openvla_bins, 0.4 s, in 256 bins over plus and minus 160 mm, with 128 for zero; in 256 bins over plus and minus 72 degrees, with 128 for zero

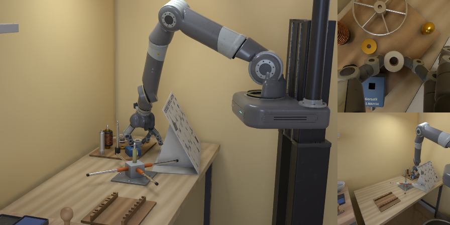R -144 130 2133, -20 76 62, 92 -7 38, 36, tips 0 -31 175, 30 104 173, 0 28 177, -30 105 171. Base. Camera 656, 2 -97 -22

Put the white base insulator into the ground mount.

118 69 114 127 121 125 35 128 128 128 128 128 128 128 128 128 128 125 130 128 128 128
